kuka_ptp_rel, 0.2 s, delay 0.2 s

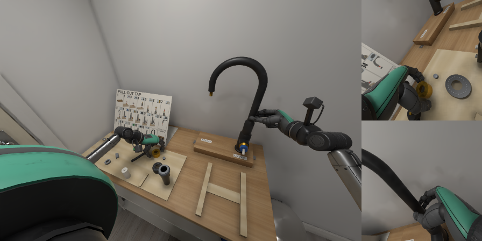R joints 43 18 -31 92 46 -43 65, 629 23 1034, 15 90 -40, 99 -16 2, 19, tips 22 31 123, 22 65 125, 5 64 125, -10 43 56, -22 42 51. L joints -21 45 25 111 65 -61 -25, 394 415 820, 0 0 -100, -94 35 0, 57, tips 15 -11 124, 24 -83 126, 6 -83 125, -10 -40 66, -22 -39 60. Torso joints 270. Base. Head 32 31. Camera 119 48 1340, 67 46 -59, 53 -84 -5

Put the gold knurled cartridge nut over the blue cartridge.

R: GRIP(4.0)
L: GRIP(44.9)
L: SET_thumb({thumb_x 0.0, thumb_y -3.0, thumb_z 0.0})
L: SET_index({index_x 0.0, index_y 3.0, index_z 0.0})
L: SET_middle({middle_x 0.0, middle_y 2.0, middle_z 0.0})
